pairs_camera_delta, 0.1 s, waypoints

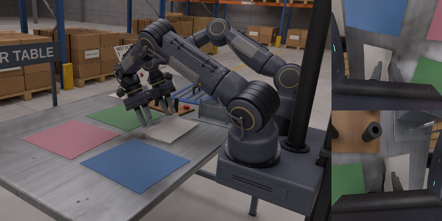R 19 5 1346, 38 93 5, 76 -28 -58, 24. L -70 49 1208, 38 92 4, -76 28 58, 24. Base. Camera 491, 5 -94 -33

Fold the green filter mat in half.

R: position x=-5 y=-13 z=+0 rotation rx=+0.2 ry=-0.1 rz=+0.2 | L: position x=-5 y=-15 z=-1 rotation rx=+0.5 ry=-0.1 rz=+0.4 | base forward=+0 left=+1 turn_left=+0.0
